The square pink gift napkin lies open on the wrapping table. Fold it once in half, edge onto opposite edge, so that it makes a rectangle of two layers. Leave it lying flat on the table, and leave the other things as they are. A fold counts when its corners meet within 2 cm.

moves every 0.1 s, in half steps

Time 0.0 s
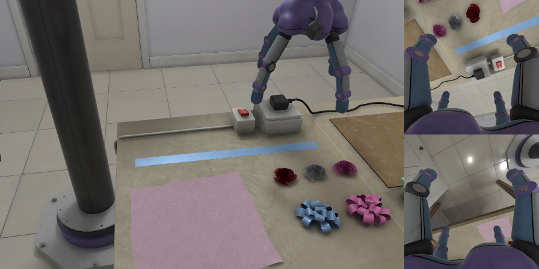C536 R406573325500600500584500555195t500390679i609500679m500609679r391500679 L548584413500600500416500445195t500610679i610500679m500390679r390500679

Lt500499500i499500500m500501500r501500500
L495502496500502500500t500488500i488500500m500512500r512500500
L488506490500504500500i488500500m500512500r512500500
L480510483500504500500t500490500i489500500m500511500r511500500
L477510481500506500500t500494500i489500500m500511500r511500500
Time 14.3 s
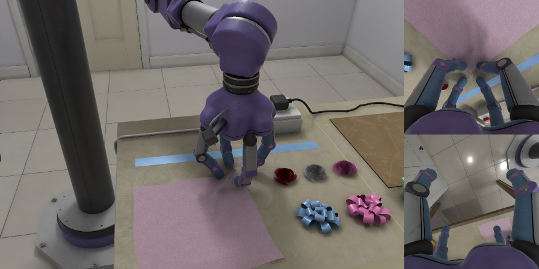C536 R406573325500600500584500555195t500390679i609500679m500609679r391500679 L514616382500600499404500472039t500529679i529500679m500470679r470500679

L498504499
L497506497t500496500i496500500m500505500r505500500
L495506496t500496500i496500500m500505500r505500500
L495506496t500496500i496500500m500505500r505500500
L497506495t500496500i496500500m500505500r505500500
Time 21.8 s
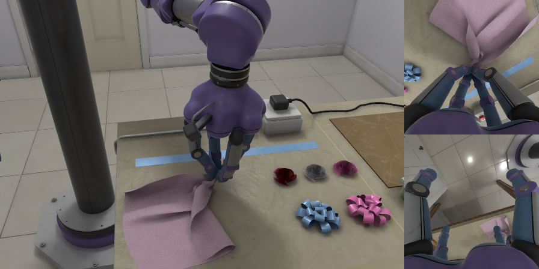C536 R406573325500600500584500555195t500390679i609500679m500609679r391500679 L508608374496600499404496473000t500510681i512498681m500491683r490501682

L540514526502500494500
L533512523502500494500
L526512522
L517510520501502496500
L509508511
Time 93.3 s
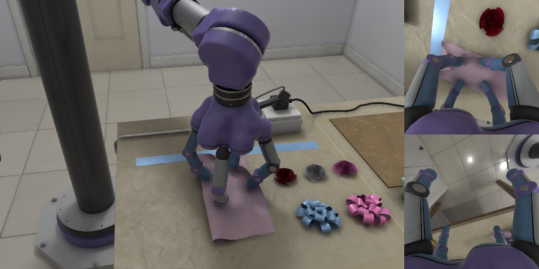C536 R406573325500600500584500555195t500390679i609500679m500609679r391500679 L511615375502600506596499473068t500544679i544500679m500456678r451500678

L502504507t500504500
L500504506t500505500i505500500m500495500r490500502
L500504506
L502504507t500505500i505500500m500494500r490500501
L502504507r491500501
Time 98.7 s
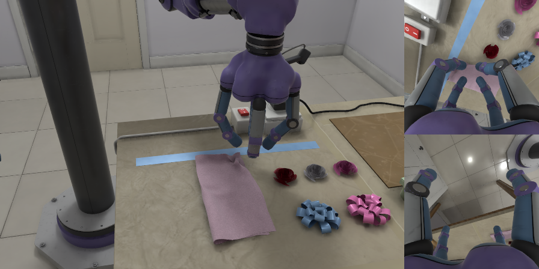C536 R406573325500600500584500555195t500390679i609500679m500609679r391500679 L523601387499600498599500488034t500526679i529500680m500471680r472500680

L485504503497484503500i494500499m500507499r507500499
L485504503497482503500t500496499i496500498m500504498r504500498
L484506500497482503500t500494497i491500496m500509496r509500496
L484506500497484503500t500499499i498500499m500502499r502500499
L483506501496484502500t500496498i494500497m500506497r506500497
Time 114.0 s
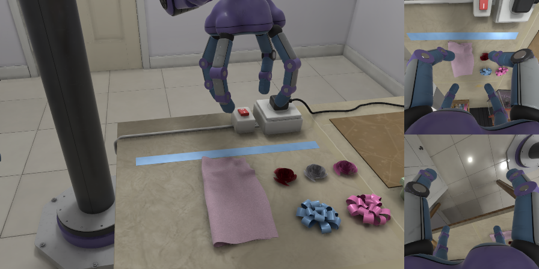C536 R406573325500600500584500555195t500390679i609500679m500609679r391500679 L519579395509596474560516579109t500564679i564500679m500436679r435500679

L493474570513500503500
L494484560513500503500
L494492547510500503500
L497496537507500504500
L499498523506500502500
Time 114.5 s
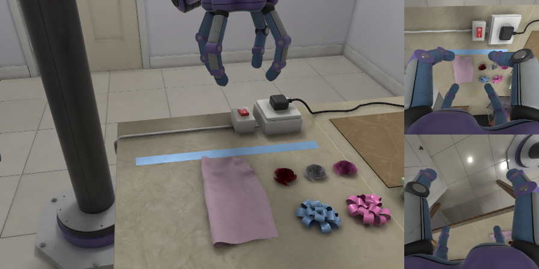C536 R406573325500600500584500555195t500390679i609500679m500609679r391500679 L517574410507598482559510580109t500564679i564500679m500436679r435500679

hold
hold
hold
hold
hold
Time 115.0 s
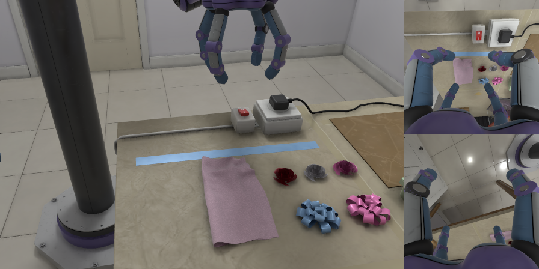C536 R406573325500600500584500555195t500390679i609500679m500609679r391500679 L517574411506598484559510580109t500564679i564500679m500436679r435500679

hold
hold
hold
hold
hold
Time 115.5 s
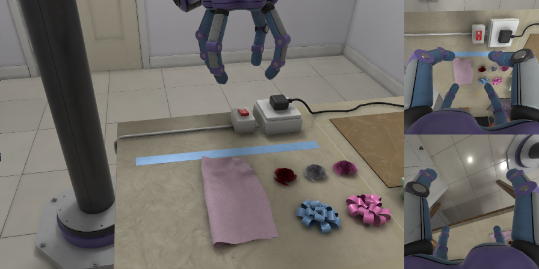C536 R406573325500600500584500555195t500390679i609500679m500609679r391500679 L517574411506598484559510580109t500564679i564500679m500436679r435500679

done
